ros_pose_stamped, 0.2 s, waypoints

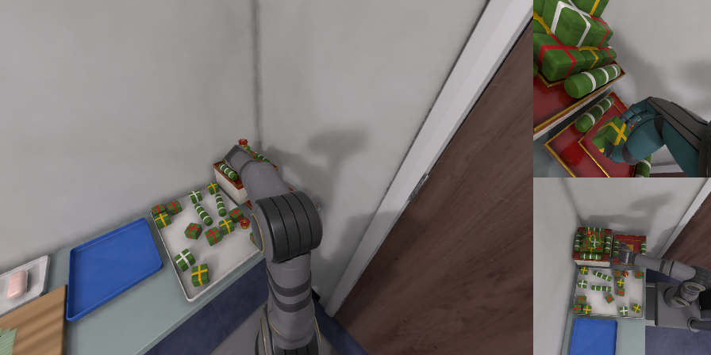R 432 -227 105, -1 0 -100, 8 -100 0, 37, tips 13 16 104, 17 65 105, 3 65 106. Base. Camera 7 103 560, 62 -51 -59, -64 -77 0
pose: {position: {x: 0.4323, y: -0.2274, z: 0.1054}, orientation: {x: -0.999, y: -0.038, z: 0.003, w: 0.001}}
gripper: {position: 0.0366}
thumb: {thumb_x: 0.0130, thumb_y: 0.0156, thumb_z: 0.1042}
index: {index_x: 0.0173, index_y: 0.0647, index_z: 0.1052}
middle: {middle_x: 0.0030, middle_y: 0.0650, middle_z: 0.1056}
base: {forward: 0.0000, left: 0.0000, turn_left: 0.000}

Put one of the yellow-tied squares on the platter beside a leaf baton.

pose: {position: {x: 0.4322, y: -0.2829, z: 0.0931}, orientation: {x: -1.000, y: -0.008, z: 0.001, w: 0.000}}
gripper: {position: 0.0221}
thumb: {thumb_x: 0.0139, thumb_y: 0.0308, thumb_z: 0.1013}
index: {index_x: 0.0178, index_y: 0.0541, index_z: 0.1034}
middle: {middle_x: 0.0033, middle_y: 0.0591, middle_z: 0.1039}
base: {forward: 0.0001, left: -0.0001, turn_left: 0.000}
